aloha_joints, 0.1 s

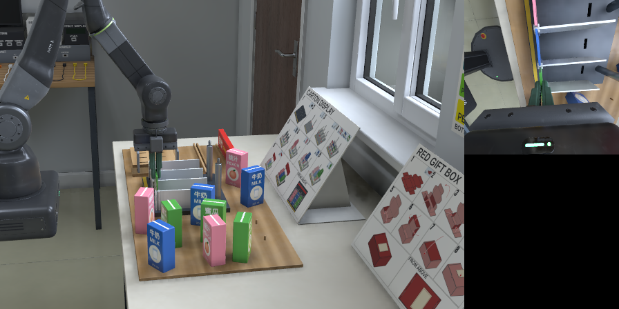R joints -9 33 111 0 36 -81, 429 -6 915, 0 0 -100, 100 -1 0, 3. Torso joints 493. Base. Camera 285 -1617 1575, 20 92 -35, 98 -20 2
[-0.159, 0.578, 1.940, 0.008, 0.620, -1.413, 0.02, 0.493, 0.000, 0.000, 0.000]

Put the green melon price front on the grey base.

[-0.159, 0.583, 1.944, 0.009, 0.610, -1.415, 0.00, 0.492, 0.000, 0.000, 0.000]
